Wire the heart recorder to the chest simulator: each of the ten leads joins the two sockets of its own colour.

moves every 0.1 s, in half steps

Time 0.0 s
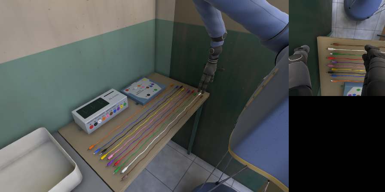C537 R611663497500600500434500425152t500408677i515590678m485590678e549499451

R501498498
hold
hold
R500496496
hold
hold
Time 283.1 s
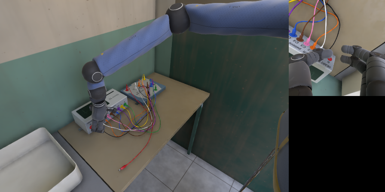C537 R439665404486598515490513401020t500478659i515520660m485520660e537539437

R564504407497454507500
R565502406495456507500
R566504408497458507500
R564506407499456508500e515502517
R564512414504454510500e509502510
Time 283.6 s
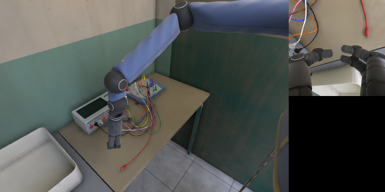C537 R456666380473596506531514406019t500478659i515520660m485520660e544538445

R560516417507452514500e506504507
R554520427508456516500e505510504
R545518438510462517500e502512501
R537518452509470515500e501514498
R528514464508476512500
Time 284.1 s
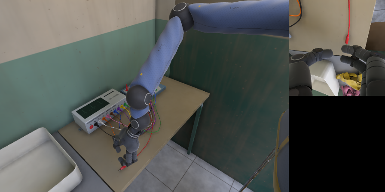C537 R467672363459591503559529424019t500478659i515520660m485520660e544540445

R515508478504486506500
hold
hold
hold
hold
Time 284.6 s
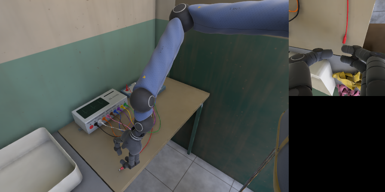C537 R468673361457590503561531427019t500478659i515520660m485520660e544541445

R503514499496504488500
R504530500493506475500
R503536499491508468500
R503534499491508468500
R503532497491508468500
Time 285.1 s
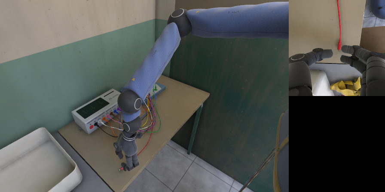C537 R470681362480598497561511422019t500478659i515520660m485520660e541545441

R504536500491508470500
R504538500495506481500e489528478
R505542498e492530482
R503536497501500498500e496526488
R503526499e499518493
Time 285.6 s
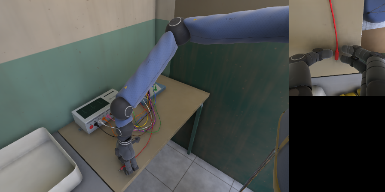C537 R471692362492599494559500419019t500478659i515520660m485520660e539552437

R501512498
hold
R501500498
hold
Rt500503500i500497501m500497500
R501498498t500502499i500499500m500498499
R502496496500498500500t500504498i500498499m500497498
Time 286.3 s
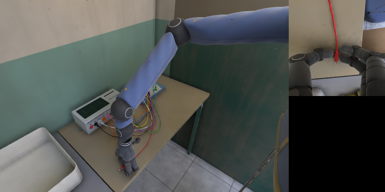C537 R471693362492599494559500419016t500480658i515518659m485519660e539553436

Rt500506497i500496499m500495498
Rt500506497i500495498m500495498
Ri500496499m500496499
Rt500501503i500497502m500497502
Rt500496503m500502502
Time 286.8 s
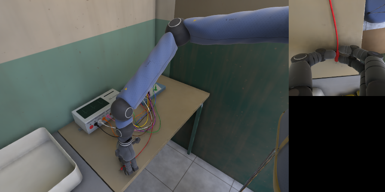C537 R471693362492599494560500420005t500486656i515514658m485514659e539553436

R501498498i500497501
Ri500495500
R501498498i500495500
Ri500495500
Ri500495500
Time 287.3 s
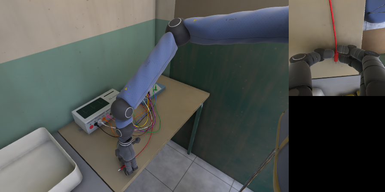C537 R471693362492599494560500420007t500482658i515508660m485516660e539553436

Ri500495500
Rt500503499i500499499m500498499
Rt500506498i500498498m500496498
Rt500506498m500495498
hold
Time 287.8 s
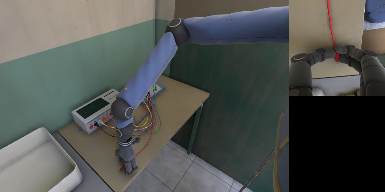C537 R471693362492599494560500420003t500485658i515505659m485515659e539553436

Rt500505498i500497499
Ri500496498m500496499
hold
R501496498t500506497i500495497m500495498
R501486498t500507496i500494497m500494497
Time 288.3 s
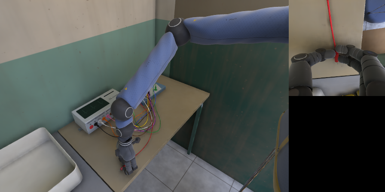C537 R471693362492599494560500420002t500485658i515505660m485514660e539553436

R501472498t500508496
R499452497499506497500m500494497
R496436500498514495500i500493497
R482428518497526490500t500509495m500493497
R463432537498540488500i500492496m500492497
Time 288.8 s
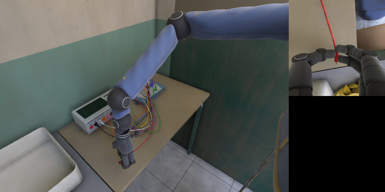C537 R470679364494600493551497414001t500485659i515505660m485513660e540546439

R441452560500550489500t500510494i500491495m500492496e496482498
R426476575501556492500t500511494m500492496e491498490
R419490581504558495500t500512493i500490495m500491496e491508485
R421494582507558499500e490514483
R419492581510558502500e483512473
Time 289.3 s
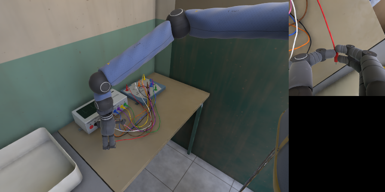C537 R451672384498600496501496400000t500485659i515505661m485512660e538545438

R421494582512558503500e478512465
R422498580514560502500e469516448
R427508572516560502500e464526435
R438524557516558502500e464538425
R452542543514552502500e462548413
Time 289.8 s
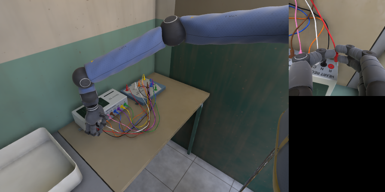C537 R431674406498600508447506415000t500485660i515504661m485512660e530550424

R464544529510532502500
R475534518
R489518511
hold
hold
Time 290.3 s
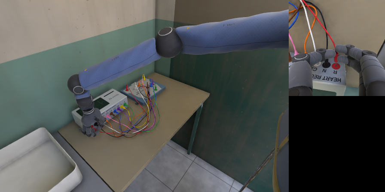C537 R426682412499599512436509424000t500485660i515504661m485512660e526557414

R502498496501500503500
hold
hold
Rt500514491i500489493m500489494
R497498497499506497500t500516490i500487492m500488493
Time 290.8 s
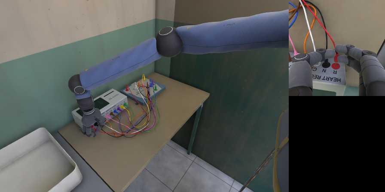C537 R425682412498599512436508424000t500485660i515504661m485512660e526557415

R492498499496512494500
R489498500497510497500
R493496501
R496496505
R496496505
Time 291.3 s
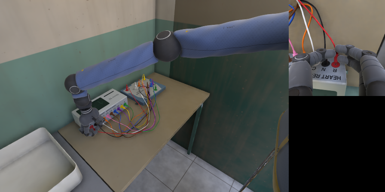C537 R423682413501599510431508428000t500486660i515504661m485512660e523558407

R496498505
R493498506
R493498506
R493498506
R492496508
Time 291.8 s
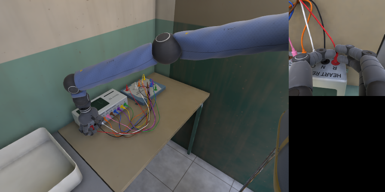C537 R421682414501599510431508428000t500486660i515504661m485511660e522559403

R490496509
R490498509
R492498510
R503498499
hold
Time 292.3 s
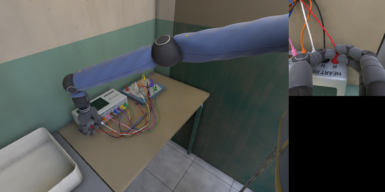C537 R421682414501599510431508428000t500485660i515504661m485511660e521560401

hold
hold
hold
hold
R503498499
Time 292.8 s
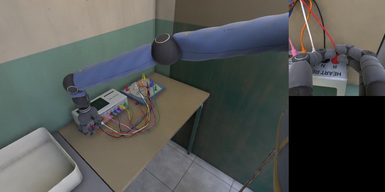C537 R421682414501599510431508428000t500485660i515504661m485511660e522560402

hold
R505498498t500512492i500494495m500492496
Rt500503496i500505498m500500498
Rt500497499i500512499m500505500
R503498497t500496499i500512499m500506500
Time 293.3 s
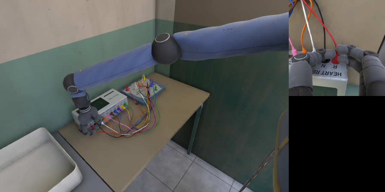C537 R421682415501599510431508428003t500485658i515509659m485513659e522559403

Rt500495500i500509501
Ri500504501
Rt500497500m500500501
R505494498t500497501
R505472498
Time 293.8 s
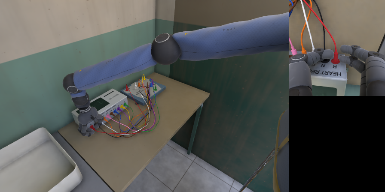C537 R421682414501599510431508428015t500480658i515517660m485517661e522559403

R506446496t500495501i500504500m500504500
R509424495t500493500i500508500m500508499
R514412493t500498500i500504500m500504499e500444532
R531404482t500492500i500509500m500510500e508432549
R547406474t500491501i500510500m500510500e520420562
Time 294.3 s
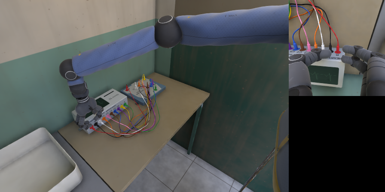C537 R424662412501599511431508428028t500474659i515524660m485524660e526544417

R563418472m500509500e522406561
R574434468t500496500
R569442468t500499499e520412534
R562454471e510414513
R550460477e508438508
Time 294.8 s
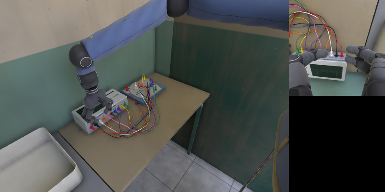C537 R441645404500599511431508428045t500466659i515533660m485533660e533519432

R541470480
R525484486497500497500
hold
hold
hold
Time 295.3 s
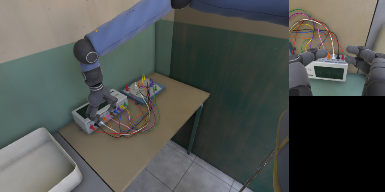C537 R447641402501600510431508428045t500466658i515533660m485533660e536514435

hold
hold
hold
hold
hold
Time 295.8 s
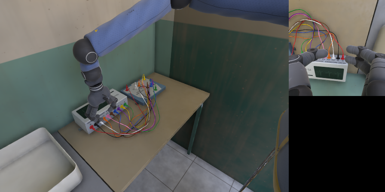C537 R447641402502600510431508428045t500466658i515533660m485533660e535514435

hold
hold
hold
hold
hold
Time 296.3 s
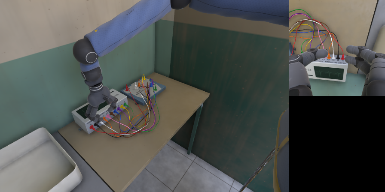C537 R447641402502600510431508428045t500466658i515533660m485533660e535514435

done
